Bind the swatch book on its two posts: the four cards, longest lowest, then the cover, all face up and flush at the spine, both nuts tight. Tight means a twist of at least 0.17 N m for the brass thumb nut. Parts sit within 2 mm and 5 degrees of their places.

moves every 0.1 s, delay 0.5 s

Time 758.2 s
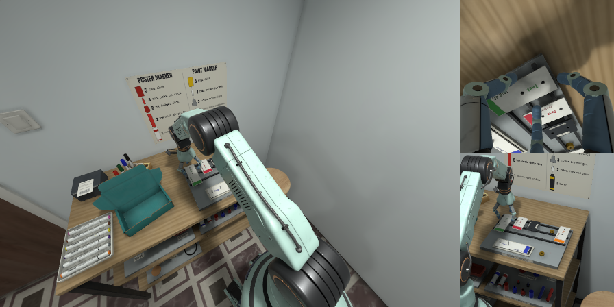C545 R447671391500600503551498586075t500455647i539523646m461522647e494562330

hold
hold
Rt500505500i496498500m505498500
hold
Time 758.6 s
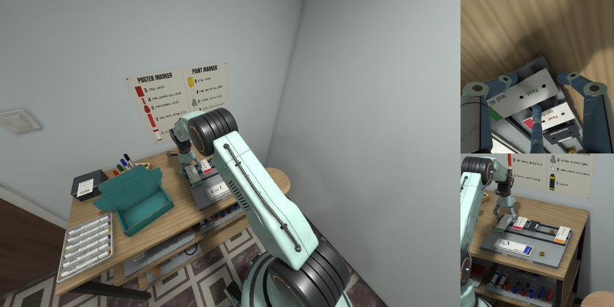C545 R447673390500600503551498586075t500455647i539523646m461522647e493563331

Rt500505500i496498500m505498500
Rt500505500i496498500m505497500
Rt500505500i496498500m504497500
Rt500501500i496498500m501499500
Rt500502499m504497498
Rt500504499i496497499m506496498
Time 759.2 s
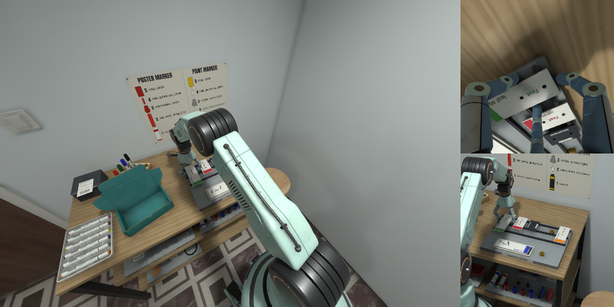C545 R447674390500600503551498586069t500458647i537521647m464521647e493564331

hold
hold
R500499500i497499499
R500497500
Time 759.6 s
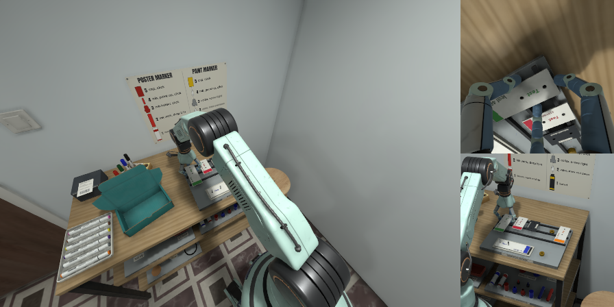C545 R447674390500600503551498586062t500461647i534520647m466520647e493564331

R500493500
R501488500
R503484497500497500500
R506482494500493500500
R511483490500487500500
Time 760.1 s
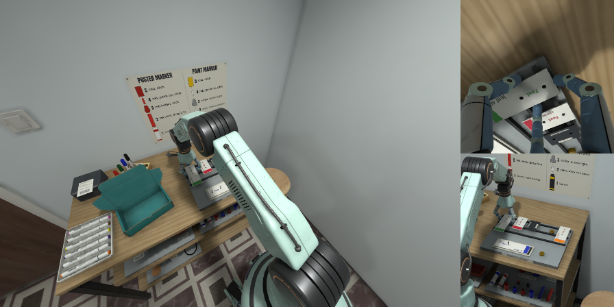C545 R447674390500600503551498586061t500461647i533519646m467519646e493563331

R516486486500481500500
R521490480499475500500
R525495476499470500500
R528498474500466500500i497498499m504496499
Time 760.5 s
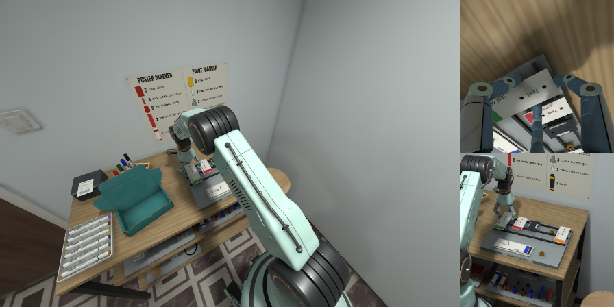C545 R448669390499600503549498587061t500462647i533519646m467519646e494560329

R529499473500465499500
R529499472500464499500
R529500472499464499500
R529500473499464499500
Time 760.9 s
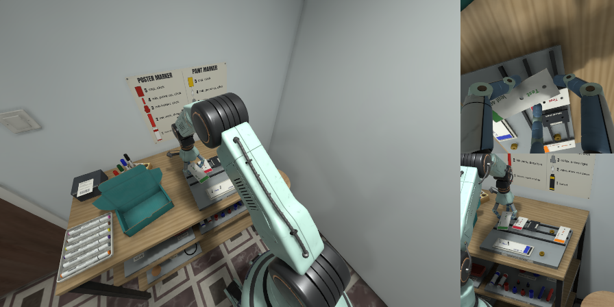C545 R455663384498600502524498597061t500462647i533519646m467519646e499550325

R528500474499465499500
R526501476500468500500
R522504479500473500500
R516506484499480499500
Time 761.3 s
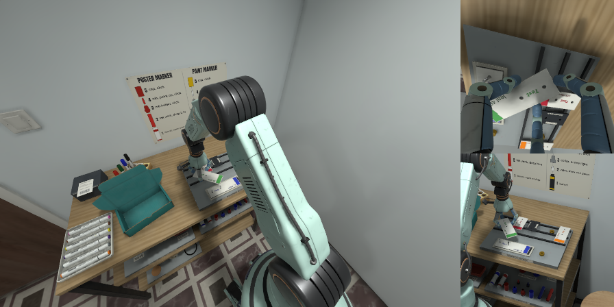C545 R467662372497600502472498596061t500461647i533519646m467519646e505540319

R511507490499486499500
R506507495500492499500
R503507497500496500500
hold
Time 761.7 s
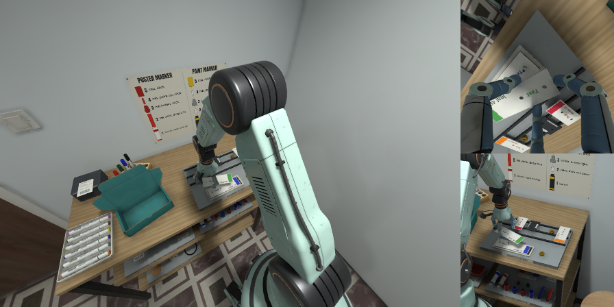C545 R479662361497600500428498570061t500461647i533519646m467519646e511533313

R500502500
R500501500
hold
hold
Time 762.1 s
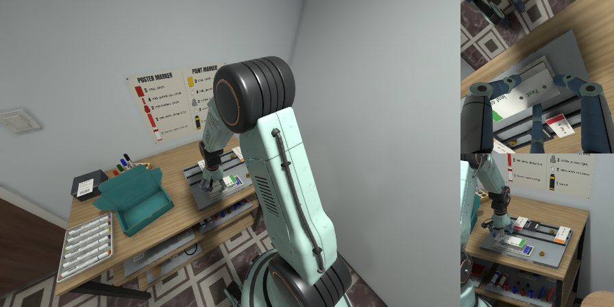C545 R484665356498600499414499552061t500461647i533519646m467519646e513532312

hold
hold
hold
R500501500500500499500
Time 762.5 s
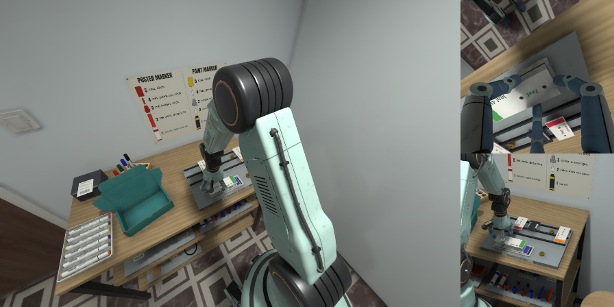C545 R485666355497600499414498551061t500461647i533519646m467519646e512532313

R500502500
R499504500
R499506501500499500500
R500507500t500505499i498499500m504495499
R500508500
R500508500
R500506500
R500504500
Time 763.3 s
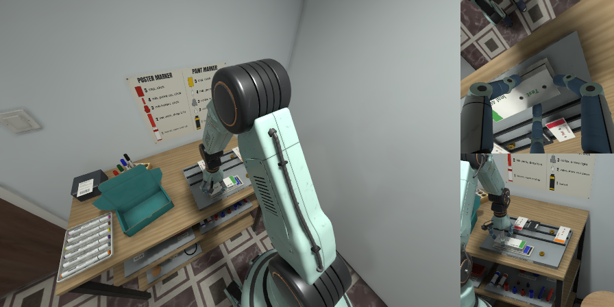C545 R485667355498600499414499551061t500461647i533519646m467519646e512533314

hold
hold
hold
Rt500502500i499499500m502498500
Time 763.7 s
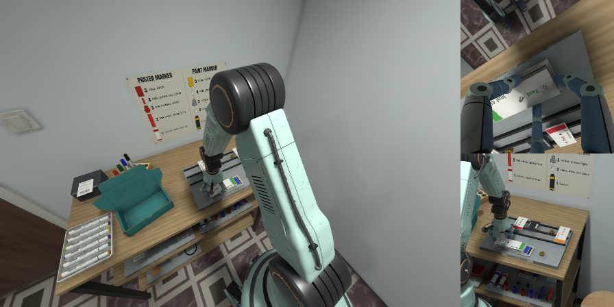C545 R484671355498600499413499550061t500461647i533519646m467519646e511535316

Rt500501500i499500500m501500500
Rt500498500i502501500m498501500
Rt500496500i504502500m496502500
Rt500493500i506503500m494503500
Rt500495500
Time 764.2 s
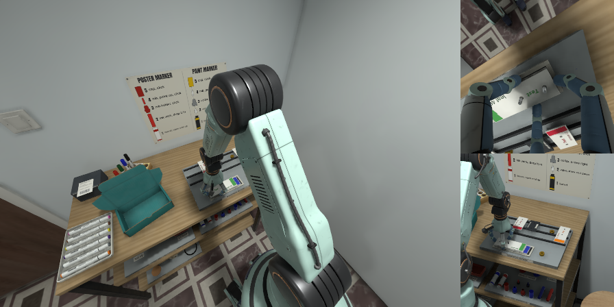C545 R484672355498600499413499550061t500461647i533519646m467519646e510535316

Rm497502500
Rm499501500
hold
hold
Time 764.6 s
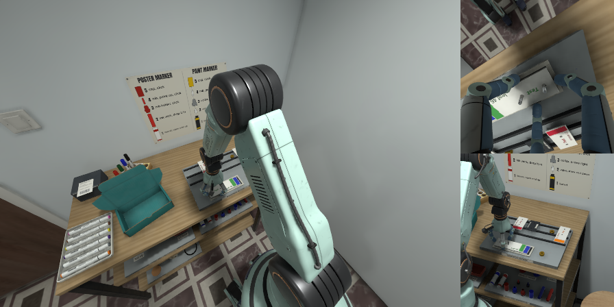C545 R484672355498600499413499550067t500458647i536520646m464520647e510535316

R500499500t500504500i495498500m505497500
R500497500t500515497i482490496m518490496
R501493501t500507499i492496499m508496499
R501489502500502500500t500498501i503502501m497502501
R503486507500505500500m491505502
R506484515500509500500t500495501
R511485525500515500500
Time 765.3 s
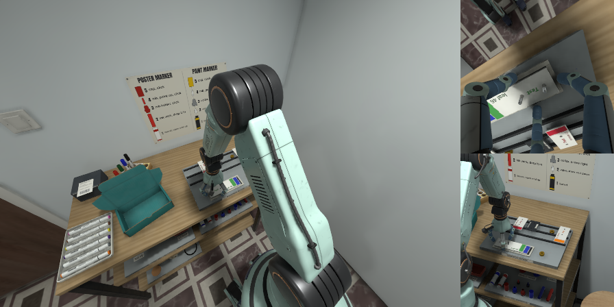C545 R484672355498600499413499550074t500455647i539522646m461522647e510535316

R515488535500521500500
R518493545500527500500
R521497552500531500500
R523499557500534500500
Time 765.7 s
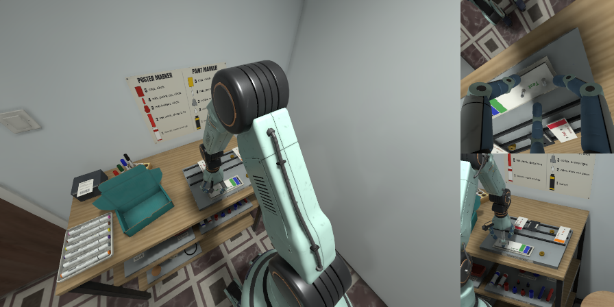C545 R485667357498600499415499553064t500459647i534520646m466520647e512533314

R524500558501535500500
R524500558501535499500
R524500558501535499500
R524501558501535500500
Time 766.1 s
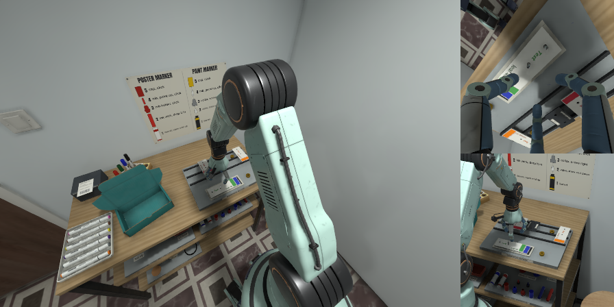C545 R491662371498600499435499576069t500457647i536521647m463521647e516534319

R523501555501533500500
R520504550501530500500
R517507542501525500500
R512509532501519499500
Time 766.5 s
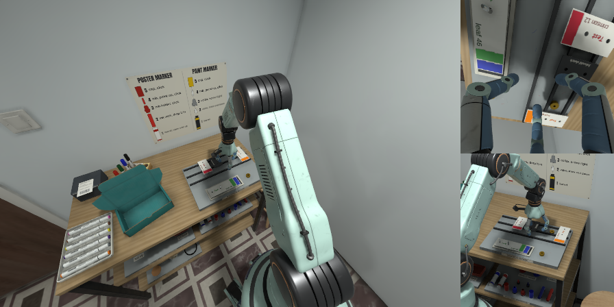C545 R501662396498600500482500598069t500457647i536521647m463521647e520544331

R508510521501513499500
R504511511501507500500
R502509505501503500500
R501506502
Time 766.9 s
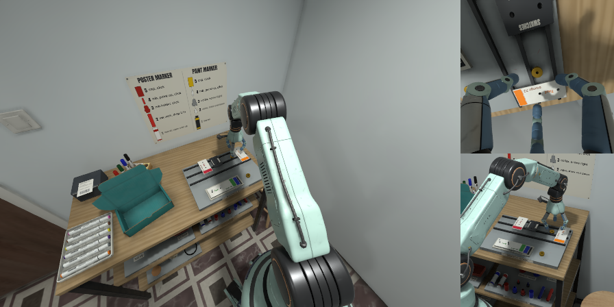C545 R511662420499600501531500595069t500457647i536521647m463521647e525559344

R500503501
hold
hold
hold
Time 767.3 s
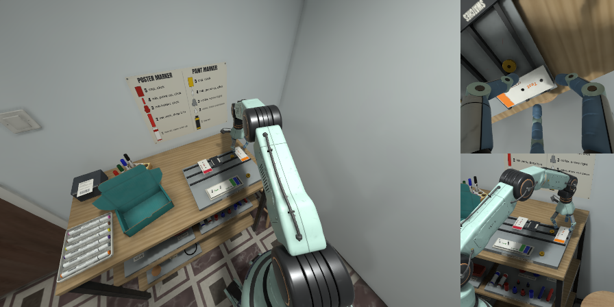C545 R515667430500600501551499586069t500457647i536521647m463521647e527570350

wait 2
R500501500
R499503500
R499506500
R499508500
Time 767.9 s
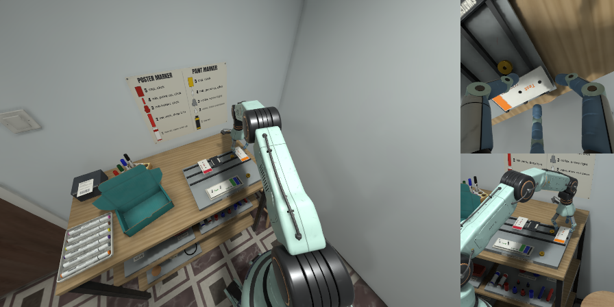C545 R515669431500600502551498586069t500457647i536521647m463521647e527572350

R500509499
R500509499
R500507500
hold
R499501500
